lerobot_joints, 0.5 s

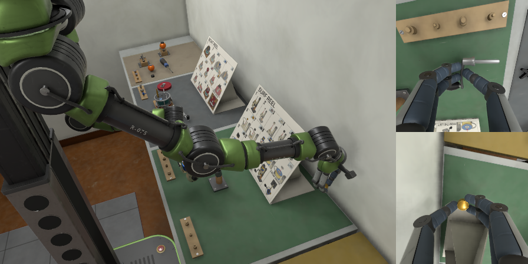R joints 6 38 47 18 -48 152, 752 -264 919, 0 0 -100, -97 -25 0, 12, tips 0 -16 145, 12 13 147, -12 14 147. L joints -17 -15 102 -40 -90 -85, 372 206 835, 0 -1 -100, 23 97 -1, 0, tips 0 9 145, 12 -9 146, -12 -8 147. Torso joints 744. Base. Camera 217 -796 1725, 18 76 -62, 94 -31 -10
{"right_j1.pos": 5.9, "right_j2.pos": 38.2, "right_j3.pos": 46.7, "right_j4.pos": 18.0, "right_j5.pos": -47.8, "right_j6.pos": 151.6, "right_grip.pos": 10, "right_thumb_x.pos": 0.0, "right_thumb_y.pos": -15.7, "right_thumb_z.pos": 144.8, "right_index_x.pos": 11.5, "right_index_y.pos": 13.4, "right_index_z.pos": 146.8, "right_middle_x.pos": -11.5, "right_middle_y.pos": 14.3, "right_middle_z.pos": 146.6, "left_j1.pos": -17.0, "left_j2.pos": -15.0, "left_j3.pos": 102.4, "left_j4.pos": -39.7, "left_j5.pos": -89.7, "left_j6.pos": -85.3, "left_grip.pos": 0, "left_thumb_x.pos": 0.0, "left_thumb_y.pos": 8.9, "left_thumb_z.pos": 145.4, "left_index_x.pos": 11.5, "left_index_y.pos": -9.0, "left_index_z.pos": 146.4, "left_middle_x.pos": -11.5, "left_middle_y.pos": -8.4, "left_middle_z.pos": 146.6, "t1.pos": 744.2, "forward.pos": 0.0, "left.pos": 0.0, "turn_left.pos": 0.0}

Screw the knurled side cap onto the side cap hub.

{"right_j1.pos": 6.0, "right_j2.pos": 38.3, "right_j3.pos": 46.4, "right_j4.pos": 18.1, "right_j5.pos": -47.6, "right_j6.pos": 151.5, "right_grip.pos": 0, "right_thumb_x.pos": 0.0, "right_thumb_y.pos": -7.8, "right_thumb_z.pos": 142.0, "right_index_x.pos": 11.5, "right_index_y.pos": 7.1, "right_index_z.pos": 144.7, "right_middle_x.pos": -11.5, "right_middle_y.pos": 7.9, "right_middle_z.pos": 144.5, "left_j1.pos": -16.9, "left_j2.pos": -13.8, "left_j3.pos": 94.4, "left_j4.pos": -40.0, "left_j5.pos": -84.3, "left_j6.pos": -80.9, "left_grip.pos": 0, "left_thumb_x.pos": 0.0, "left_thumb_y.pos": 1.1, "left_thumb_z.pos": 142.4, "left_index_x.pos": 11.5, "left_index_y.pos": -1.8, "left_index_z.pos": 143.0, "left_middle_x.pos": -11.5, "left_middle_y.pos": -2.4, "left_middle_z.pos": 144.6, "t1.pos": 786.4, "forward.pos": -0.1, "left.pos": 0.0, "turn_left.pos": 0.0}
